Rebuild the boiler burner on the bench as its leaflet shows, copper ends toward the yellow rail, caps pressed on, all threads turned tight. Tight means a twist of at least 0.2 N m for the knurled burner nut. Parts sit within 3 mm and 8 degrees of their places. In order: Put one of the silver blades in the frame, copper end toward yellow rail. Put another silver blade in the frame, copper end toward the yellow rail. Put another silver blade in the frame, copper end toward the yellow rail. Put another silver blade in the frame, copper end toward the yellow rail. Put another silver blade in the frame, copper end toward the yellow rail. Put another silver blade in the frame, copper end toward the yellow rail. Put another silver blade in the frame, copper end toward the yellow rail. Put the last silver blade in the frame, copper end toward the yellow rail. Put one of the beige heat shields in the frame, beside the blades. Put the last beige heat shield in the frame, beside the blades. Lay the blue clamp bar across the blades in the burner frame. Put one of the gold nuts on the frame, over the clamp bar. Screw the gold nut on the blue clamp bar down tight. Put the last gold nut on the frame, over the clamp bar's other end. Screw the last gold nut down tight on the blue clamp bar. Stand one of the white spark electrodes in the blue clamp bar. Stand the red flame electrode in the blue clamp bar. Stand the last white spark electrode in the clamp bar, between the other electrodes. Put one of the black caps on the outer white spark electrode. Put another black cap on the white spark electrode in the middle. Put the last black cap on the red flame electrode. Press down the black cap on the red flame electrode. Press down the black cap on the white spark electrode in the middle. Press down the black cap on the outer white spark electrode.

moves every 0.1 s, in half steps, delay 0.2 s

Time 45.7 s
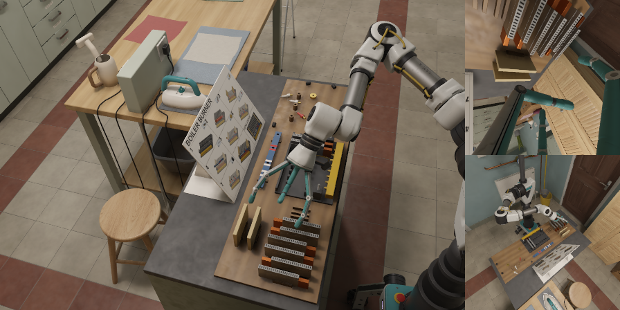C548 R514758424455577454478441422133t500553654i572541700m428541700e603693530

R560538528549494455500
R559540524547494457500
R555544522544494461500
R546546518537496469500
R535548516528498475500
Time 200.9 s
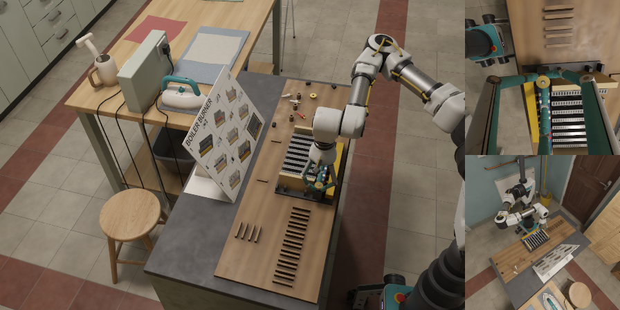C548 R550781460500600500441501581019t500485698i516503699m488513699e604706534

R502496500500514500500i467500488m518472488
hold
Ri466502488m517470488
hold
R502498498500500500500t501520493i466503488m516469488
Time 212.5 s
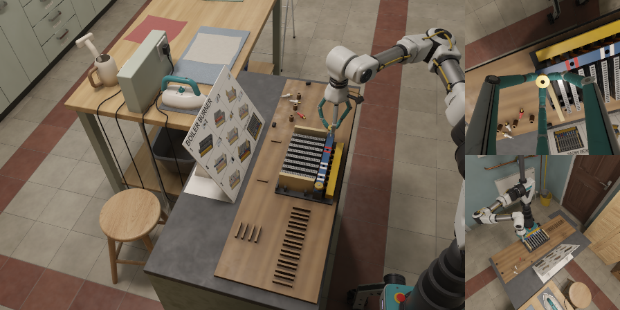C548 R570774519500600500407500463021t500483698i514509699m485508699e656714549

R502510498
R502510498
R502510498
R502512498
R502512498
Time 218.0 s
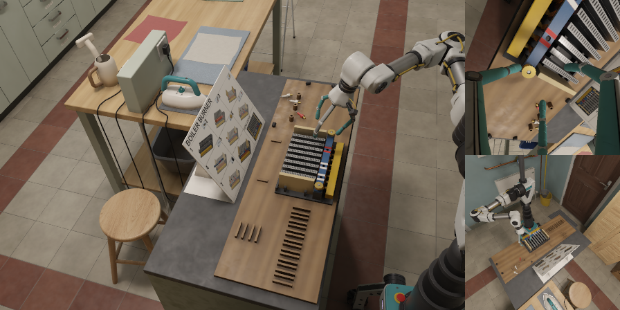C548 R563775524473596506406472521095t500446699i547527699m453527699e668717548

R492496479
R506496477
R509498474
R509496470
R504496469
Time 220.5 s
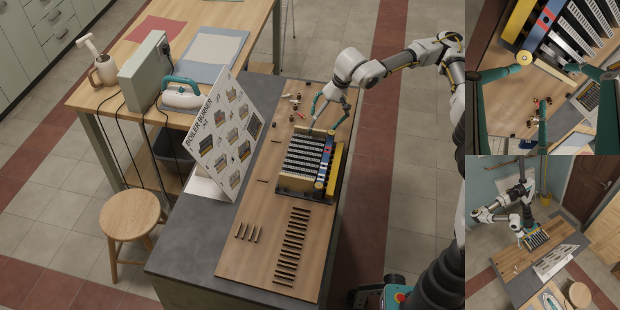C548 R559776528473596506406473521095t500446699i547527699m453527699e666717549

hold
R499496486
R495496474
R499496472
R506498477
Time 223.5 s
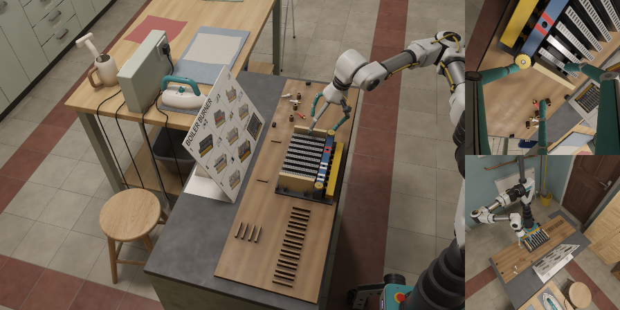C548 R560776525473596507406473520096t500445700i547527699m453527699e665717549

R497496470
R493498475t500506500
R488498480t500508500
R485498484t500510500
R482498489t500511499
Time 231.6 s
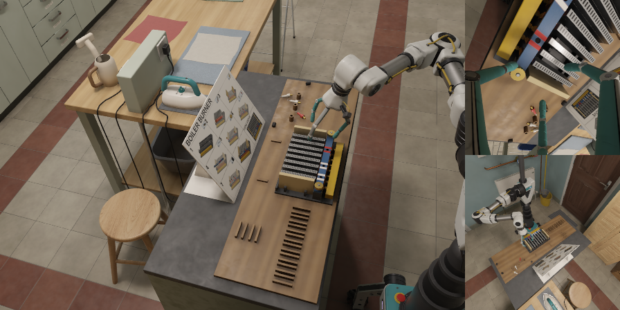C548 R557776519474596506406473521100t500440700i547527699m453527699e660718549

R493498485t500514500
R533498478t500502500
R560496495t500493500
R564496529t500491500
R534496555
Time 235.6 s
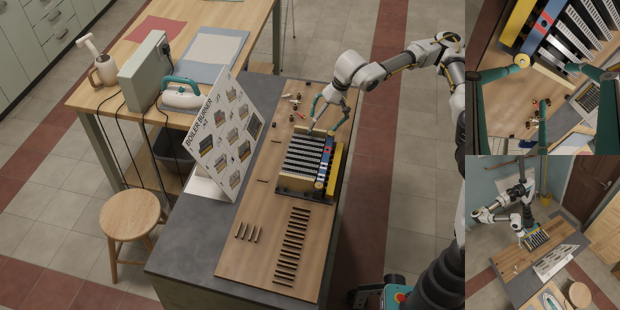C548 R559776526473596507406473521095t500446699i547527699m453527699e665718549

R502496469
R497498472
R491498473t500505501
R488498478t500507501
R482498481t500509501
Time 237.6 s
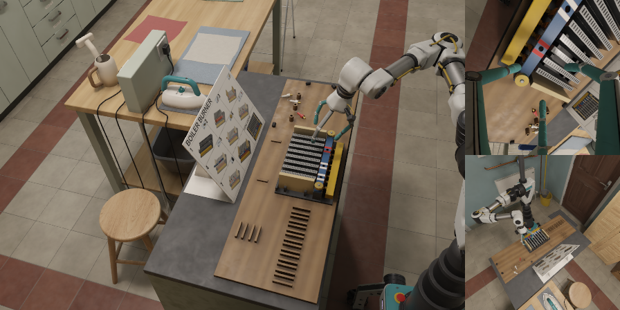C548 R561776516473596506406472521096t500446699i547527699m453527699e663718549

R516484519
hold
hold
hold
hold
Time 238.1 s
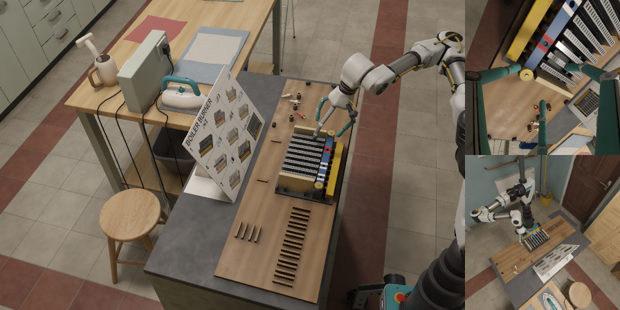C548 R563775519473596506406472521096t500446699i547527699m453527699e666717549

hold
R506498499501486494500t500506500i495497500m505497500
R510500500502472487500t500511500i490494500m510494500
R514502501501462484500t500512500i489494500m511494500
R514502499501460482500t500512500i490494500m510494500
R514502499503460481500t500512500i490494500m510494500
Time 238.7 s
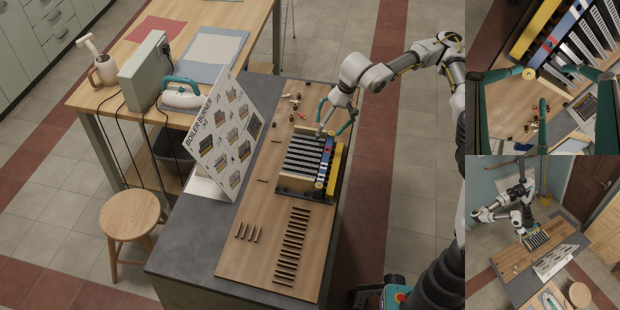C548 R564775519478597504403478509076t500456699i538522699m461523699e665717549

R514502499503460481500t500512500i490494500m510494500
R514502499503460481500t500512500i490494500m510494500
R516502501502460479500t500505500i490494500m510494500
R516502499502460479500t500505500i496498500m504498500
R514504497501462482500t500504500i496498500m504498500
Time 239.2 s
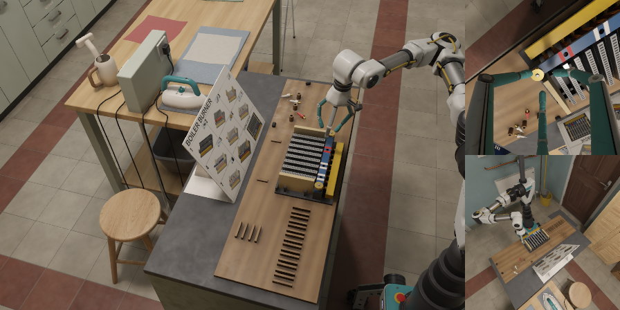C548 R568776519491600500403492479041t500474699i523513699m477514699e660718549

R510506498502474487500t500505499i496498499m503498499
R506510497501486494500t500501500i499499500m501499500
R504514497t500503499i497498499m503498499
R502514498t500499501i501501501m500500501
R502510498
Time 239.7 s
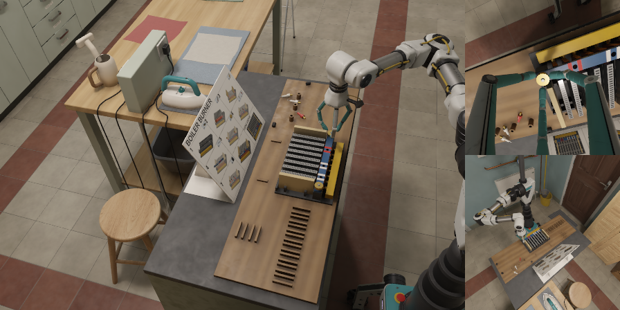C548 R570779519500600500408500462031t500478699i519511699m481511699e656719549

hold
hold
R502498498
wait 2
Rt500506500i495497500m504497500
hold
Rt500506500i495497500m505497500
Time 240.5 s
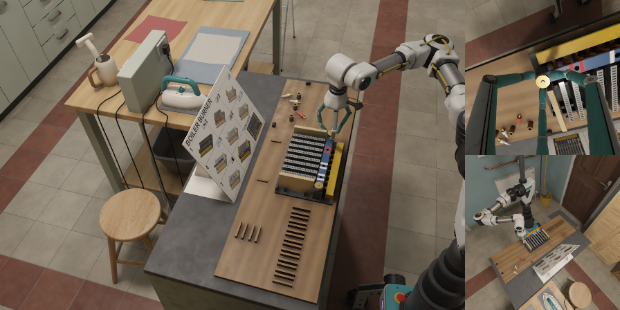C548 R570780519500600500408500462032t500477700i520512700m481511700e656720549

Rt500505500i496497500m501500500
Rt500509497i490494496m511494496
Rt500516493i479488491m521488491
Rt500518492i476486489m524486489
Rt500514495i481489492m519489492
hold
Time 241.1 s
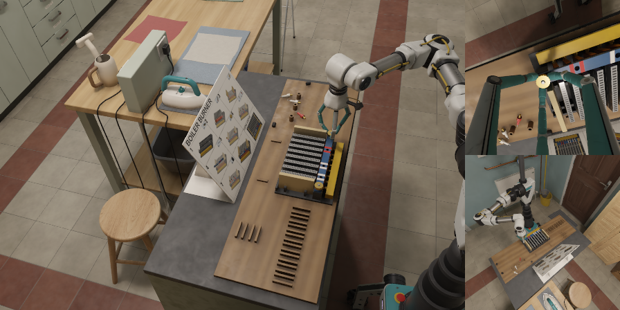C548 R570780520500600500408500462020t500484699i514509699m485508699e656720549

Ri480489492m519490493
Rt500515495i479489491m520489492
hold
Rt500516495i478488491m521489492
hold
R502496498500502500500t500517494i477487490m523488491
R502496498500514500500
R502496498500526500500
R502496498500536500500
R502496498500540500500t500514496i479491492m518489493
R502496498500542500500
R501496496500542500500i478493492m517486493
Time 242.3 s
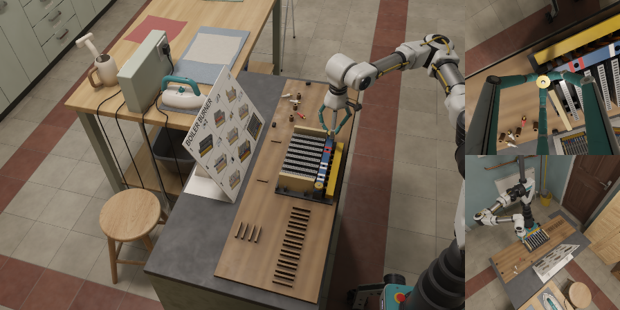C548 R570780519500600500404500473020t500484699i515507699m486510699e656720549

R501496496502542500500t500514495i476494491m518484492
R500496498502540500500t500516494i472493489m520481490
R500496498500538500500t500518494i469493488m522478489
R502496498500538500500t500519493i467494487m522477488
R502496498500536502500i467495487m521476488
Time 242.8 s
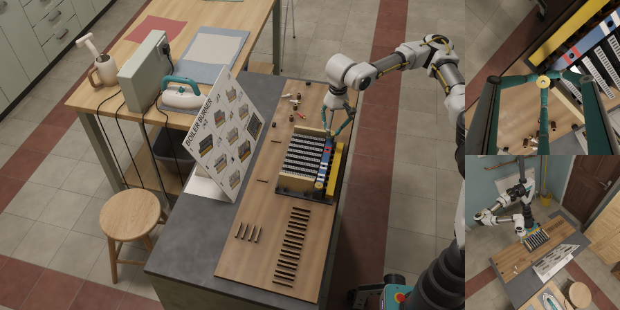C548 R570780519500600500400500506019t500485698i516504699m488512699e656720549

R502496498500534502500i466496487m521475488
R502496498500524500500
R500496498500514500500i466498487m520474488
Ri465499487m520473488
hold
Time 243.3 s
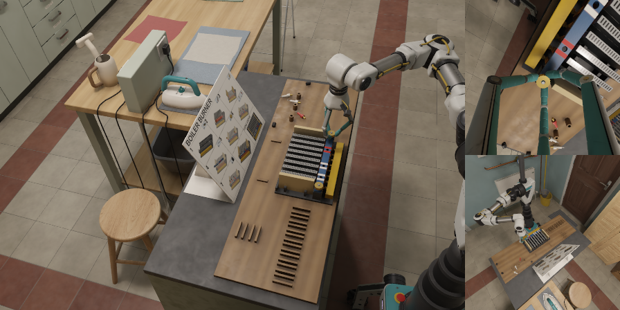C548 R570780519500600500404500529019t500486698i516504699m488512699e656720549

Ri464500487m519472488
hold
Rt500510497i484497495m511488495
R502496500t500501500i500499500m501500500
Rt500499500i501500500m500501500
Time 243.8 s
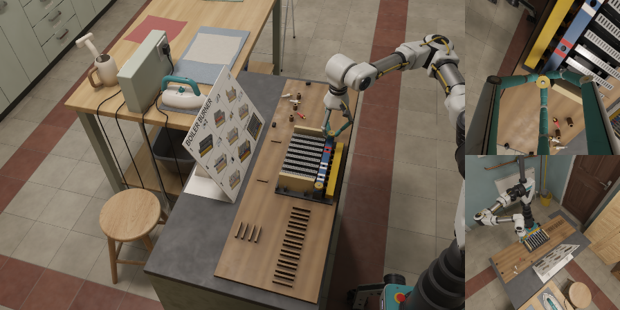C548 R570780519500600500404500530019t500485698i515505699m487511699e656720549

Rt500499500i501502500m498501500
Rt500498500i500502500m497500500
Rt500498500i501502500m497501500
Rt500497500i502503500
hold
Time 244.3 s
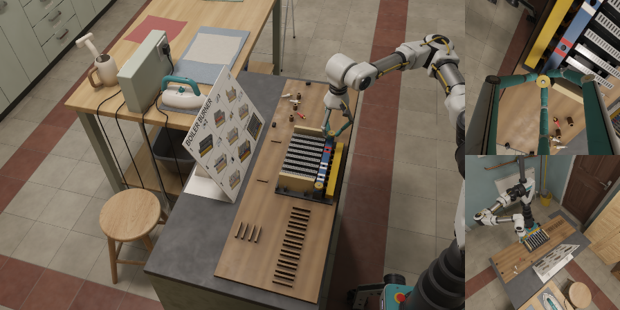C548 R570780519500600500405500530026t500482699i519505699m484513699e656720549

Rm499500500
Rt500498500i500502500m498499500
Ri499503500m498498500
Rm498498500
Rt500499500i500502500
Ri500501500
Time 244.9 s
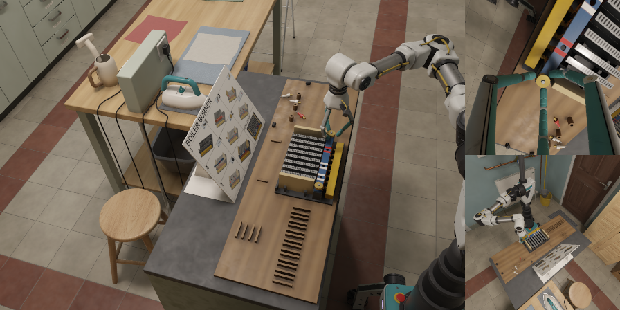C548 R570780519500600500405500530031t500478699i520511700m481512699e656720549

hold
Rm499500500
R502494498
R502486498
R502474498
R501458496
R501444496
R501436496
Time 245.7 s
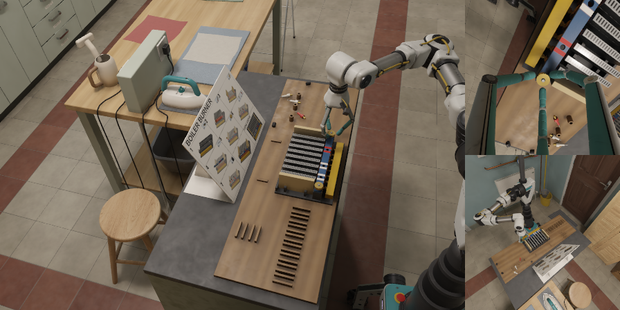C548 R570777520500600500405500530032t500477699i520511700m480512699e656719549

R502436498
R502454498
hold
hold
hold
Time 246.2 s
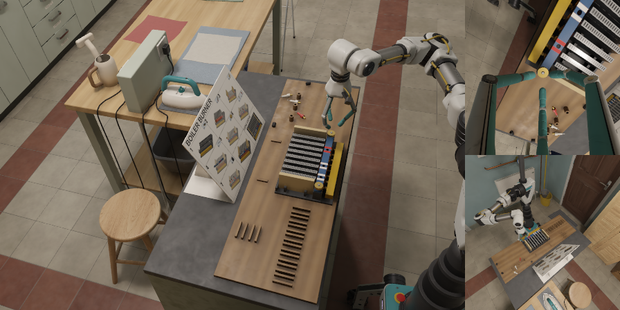C548 R570766519500600500405500530032t500477699i520511700m480512699e653718549

hold
B500498499
B500491497
B501480494
B502469491
B502459487
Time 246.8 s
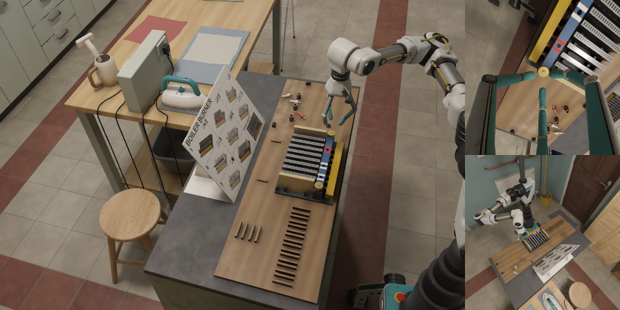C548 R571766521500600501405500531032t500477699i520511700m480512699e656718553

B501451485
B501445483
B502442481
B502440480
B502439480
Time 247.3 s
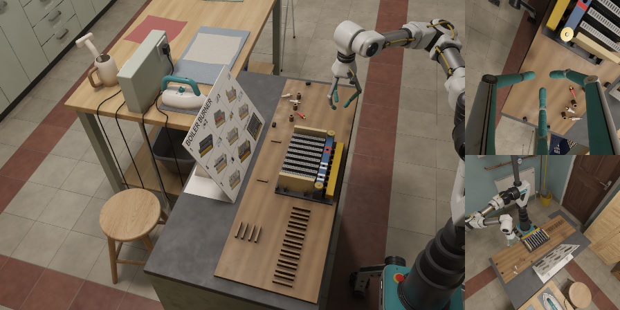C548 R581766547500600500406500535032t500477699i520511700m480512699e666718573

B502440481
B502443482
B502448483
B502454485
B501462488
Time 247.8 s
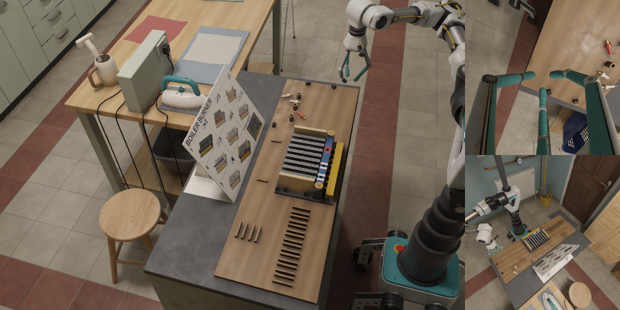C548 R599767587500600500409500542032t500477699i520511700m480512699e687718608

B501472491
B501483494
B500493498
hold
hold
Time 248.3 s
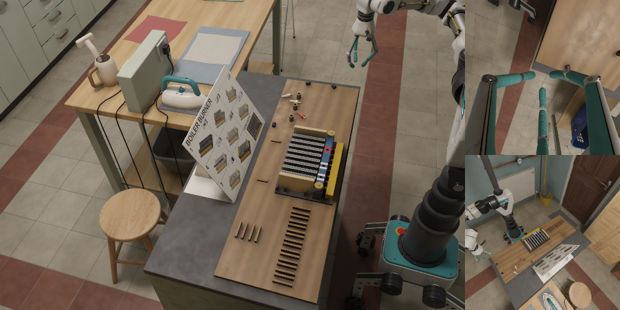C548 R609767605500600500411500546032t500477699i520511700m480512699e694718620

hold
hold
hold
hold
hold
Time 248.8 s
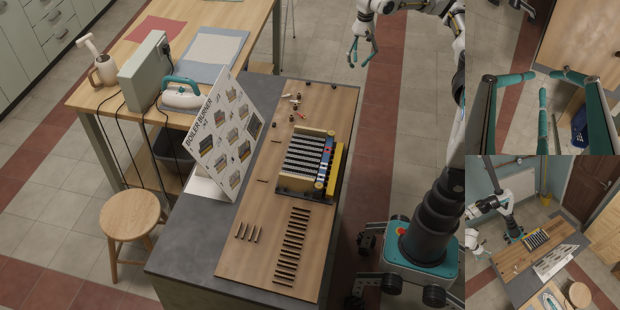C548 R608766603500600500411500545032t500477699i520511700m480512699e695718620

hold
hold
R487498494500504500500i498499499m502499499
R473498489500512500500t500505499i492496498m507496498
R449500482498522501500t500500501i499499500m501499500
R432502476496534501500t500504499i495497499m505497499
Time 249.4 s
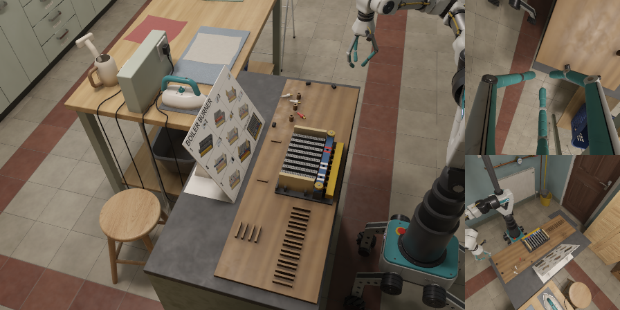C548 R607766604500600500411500547031t500478699i519511699m481511699e693719620

R418502472496546501500t500499501i503502501m498501501
R411502471494558502500m498501501
R408502469494566500500
R410502469494570500500
R413502470494574500500
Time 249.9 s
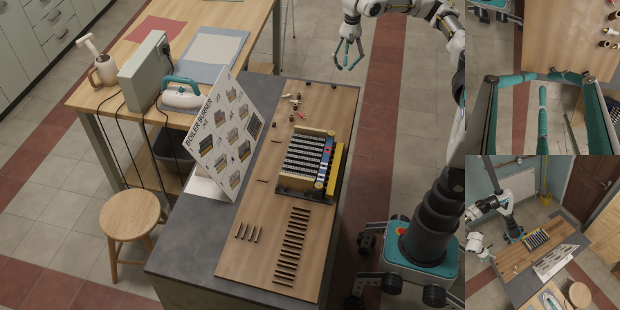C548 R592767599499600497430502571027t500479700i517510699m483510699e675722621

R413502472494576500500
R416502473491576499500e427504486
R416502473490576497500e431502485
R415502471490576497500e432502482
R414504469492576496500e433504479
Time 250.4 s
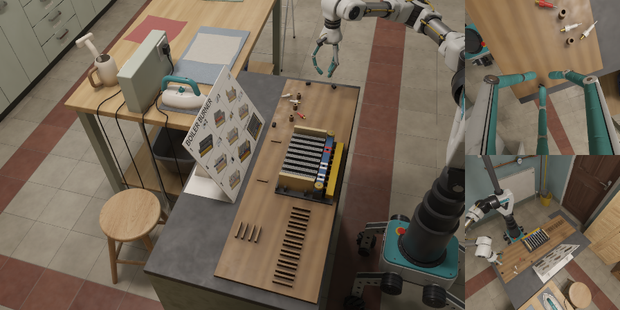C548 R572768593498600492478508597028t500479700i518510699m482510699e658723618

R413506470492574496500
R414514469492572495500
R422534473492566495500
R436554476492560495500
R458570483494550496500
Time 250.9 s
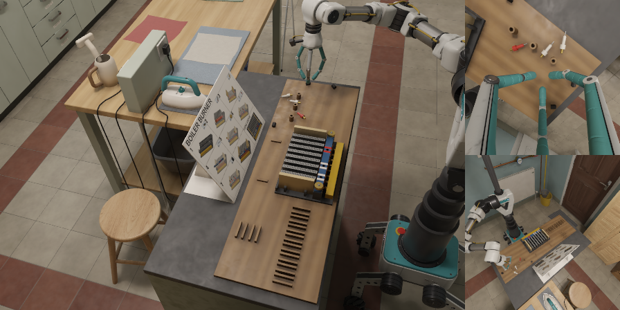C548 R553771587496599487533514593028t500479700i518510699m482510699e642725612

R480574490495540498500
R494566496497524499500
R501550497
R501528497
hold
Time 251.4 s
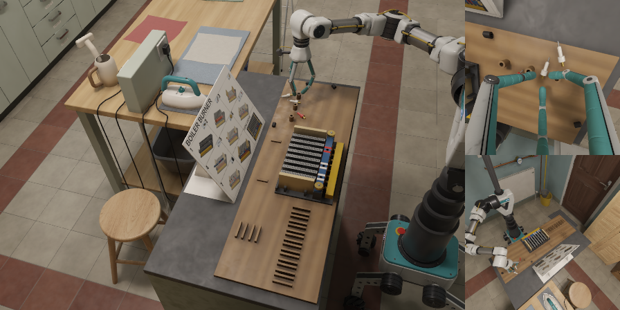C548 R546785584495599484560516578028t500479700i518510699m482510699e639731610

hold
hold
R501510496
R501526496
R502536495
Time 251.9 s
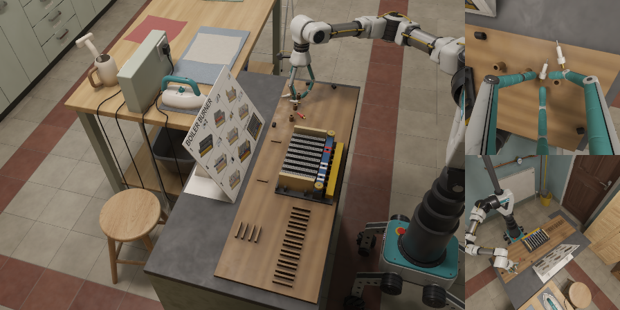C548 R546788584494599484560516578028t500479700i518510699m482510699e640732610

R502536495
R502524495
hold
hold
R501500497
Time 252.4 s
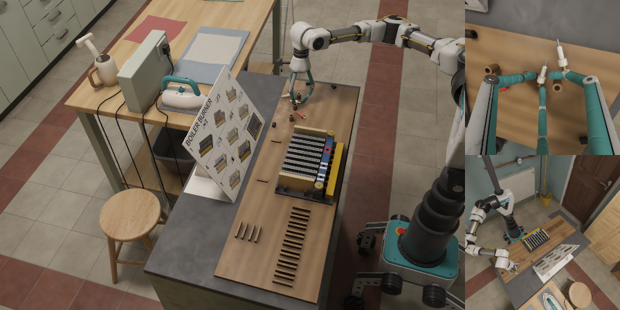C548 R546795584494599484560516578028t500479700i517510699m482510699e640735610

Ri501500501
hold
Rt500506500i497498501m505497500
Rt500511500i492495501m509494500
Rt500503499i496498499m504498499
Rt500507498i489493497m509495497
Rt500508497i490494496m510494496
Rt500506498i497497499m505496498
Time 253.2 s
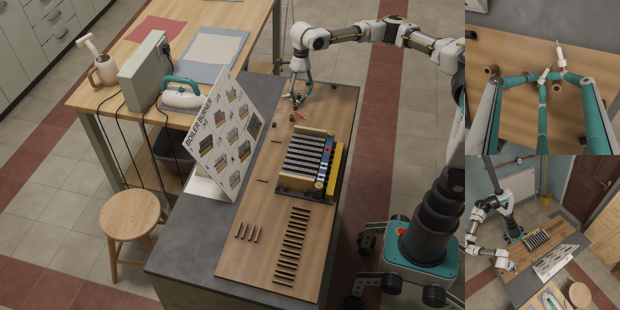C548 R546795584494599484560516578017t500485699i513508699m487508699e640735610

Rt500506498m504495498
hold
Ri497497499m504494498
hold
hold
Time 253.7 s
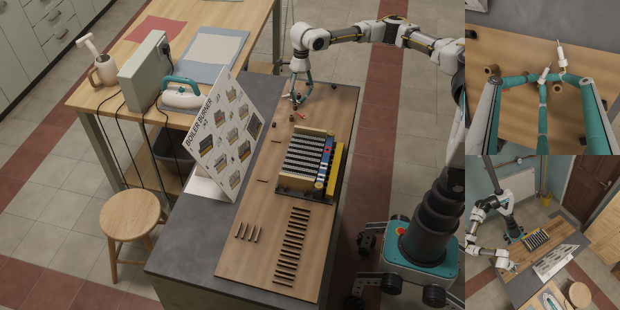C548 R546795584494599484560516578013t500486699i511507699m489507698e640735610

hold
Ri498497499m503494498
hold
hold
R502484499
R504468499500498500500e499482503
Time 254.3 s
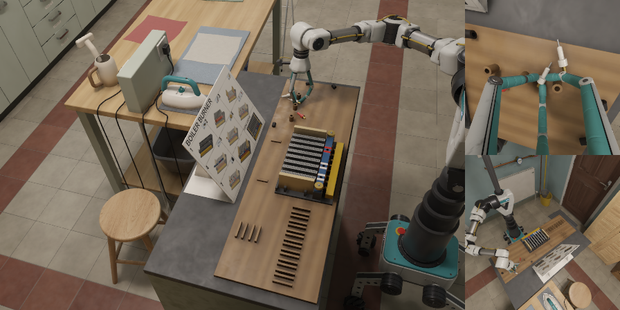C548 R546795584494599484560516578013t500486699i511507699m489507698e640735610

R504452494503484501500i499497499
R509448488505466502500
R517458481507446502500
R520472478510434503500
R523484475509426501500
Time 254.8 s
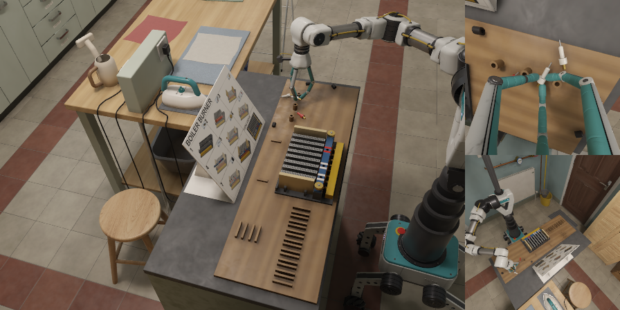C548 R547788583496599485551515585013t500486699i511507698m489506698e639731610

R523492475509422501500i500497500
R521496475508420499500
R519498476506420500500
R519496476506420498500e490492497
R517496477504420499500
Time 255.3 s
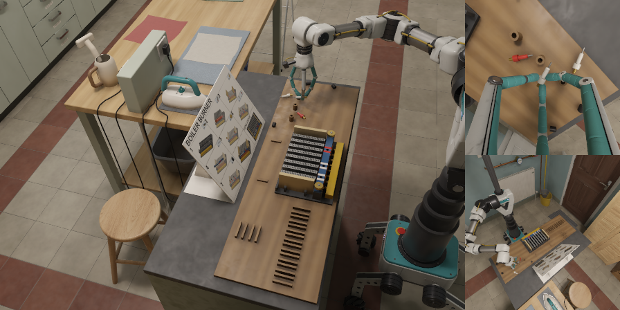C548 R551786580501599490503510599014t500486699i511507699m489507698e638730610

R519496476503420497500
R518498474502420495500e490482497
R518498474502420495500e490472497
R518496474502420493500e490476497
R520498474500422494500e490474497
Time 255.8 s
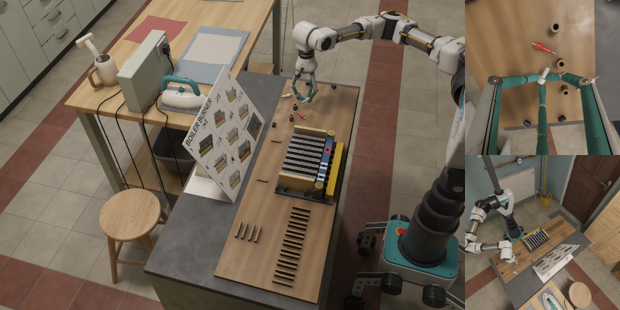C548 R556786575508600496442508581014t500486699i511507699m489506698e635727609

R522500473499422492500e490474497
R524502472497422491500e492478496
R524508472497424491500
R521522475497434491500
R517536481497446492500
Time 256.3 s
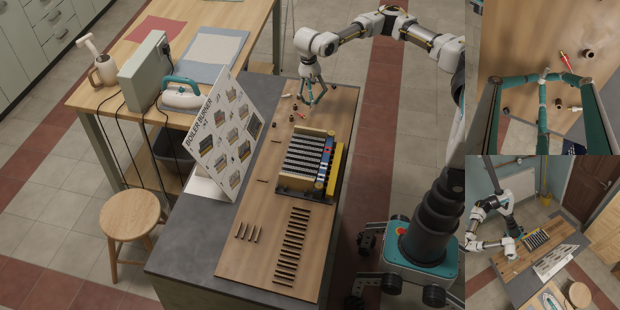C548 R561786570514599502407512535014t500486699i511507699m489506698e633722608

R510542488498466494500t500507498i500496500m503495499
R505538492
R502526495
hold
R501502497501500502500
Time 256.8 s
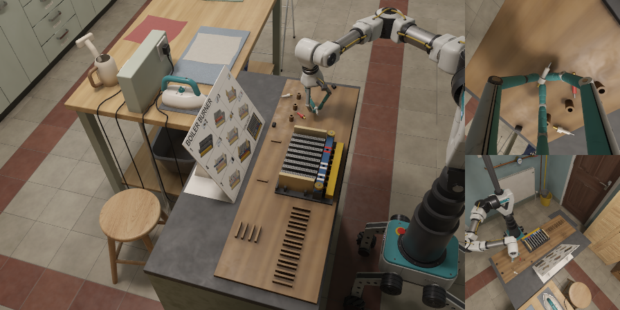C548 R563794567517598505402517505014t500486699i512506699m489507699e632726607

hold
hold
hold
Rt500503499i500498499m502497499
Rt500501500i500501500m500500501
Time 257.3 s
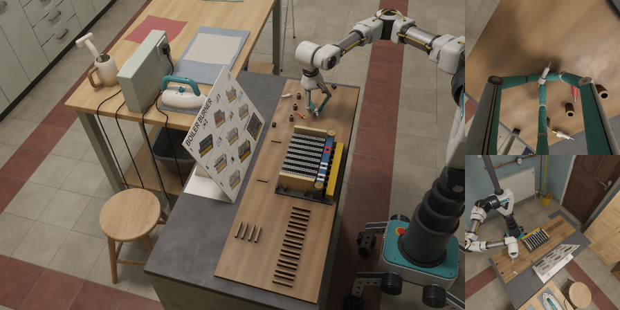C548 R563795567516599505401516505014t500486699i512506699m489507699e632726607

Rt500499500i501501500m499500500
Rt500498500i502501500m498501500
Ri503501500m498501499
Rt500497500i503501500m497501500
Rt500496500i505502500m496502500
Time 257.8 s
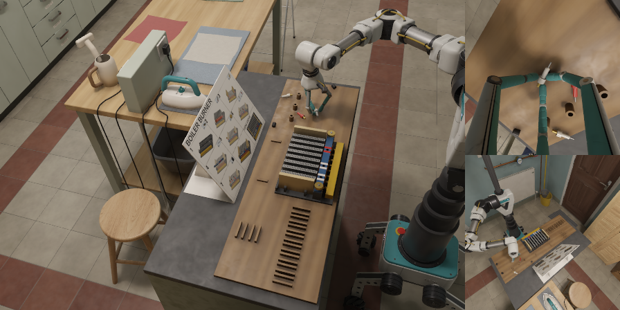C548 R563795567516599505401516505018t500484699i513508699m487508699e632726607

Ri506503501m496502501
Ri506503501
Rt500499500i505503501
R499490498m499500500
R499478498i504503501
R499466498e498478501
